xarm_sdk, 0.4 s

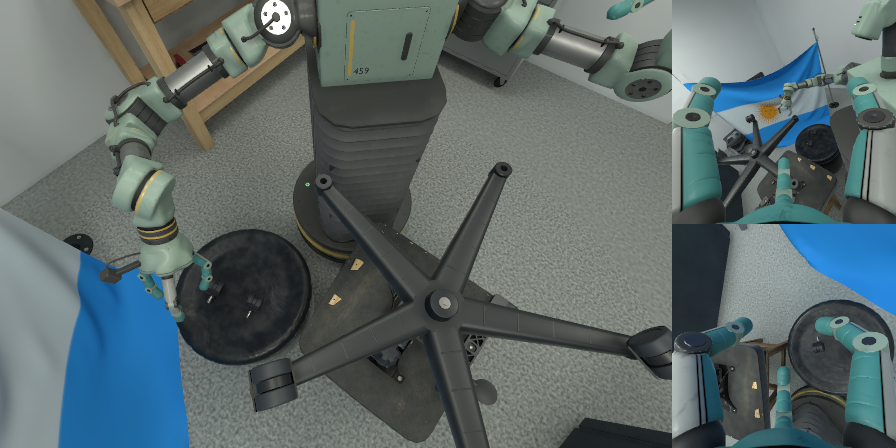R 536 -470 841, 53 -9 -85, -84 -22 -50, 80, tips 0 -48 147, 42 24 147, -42 24 147. L 292 238 1300, 8 -99 -7, -99 -9 7, 142, tips 0 82 147, 71 -41 147, -71 -41 147. Camera 708 -187 1468, -42 7 -90, 13 99 2
right.set_servo_cartesian([536.4, -469.9, 840.9, -149.5, -11.1, -81.6])
right.set_gripper_position(479)
right.move_thumb(0.0, -48.1, 146.5)
right.move_index(41.7, 23.8, 146.5)
right.move_middle(-41.7, 23.8, 146.5)
left.set_servo_cartesian([291.9, 237.8, 1299.6, 137.1, -84.5, -42.3])
left.set_gripper_position(850)
left.move_thumb(0.0, 82.0, 146.6)
left.move_index(71.1, -41.0, 146.5)
left.move_middle(-71.1, -41.0, 146.5)

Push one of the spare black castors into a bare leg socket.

right.set_servo_cartesian([479.7, -425.1, 776.1, -155.4, -6.7, -99.8])
right.set_gripper_position(477)
right.move_thumb(0.0, -48.3, 146.6)
right.move_index(41.8, 23.5, 146.8)
right.move_middle(-41.7, 23.6, 146.8)
left.set_servo_cartesian([291.8, 237.8, 1299.7, 137.3, -84.5, -42.4])
